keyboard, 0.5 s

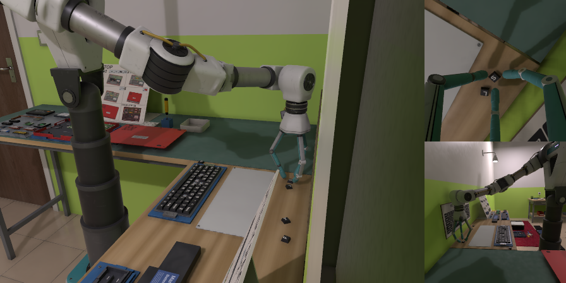R 230 455 858, 1 100 0, 95 0 -32, 30, tips 0 -22 199, 19 11 200, -19 11 199. Base. Camera 474, -1 37 93, 100 3 0

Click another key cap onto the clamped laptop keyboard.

> a1 f7 x18 thumb 0 4 -1 index -4 -2 0 middle 5 -2 0
